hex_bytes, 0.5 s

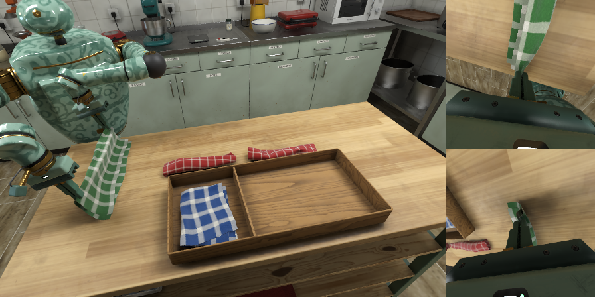R -450 505 438, 23 97 5, -96 23 -14, 3. L -503 505 791, 23 97 5, -96 23 -13, 2. Base. Camera 606, -4 63 77, 100 6 0

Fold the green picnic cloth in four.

8059848D18D17EF802FFF80A9898D08BE7FA7FDFFF800800800
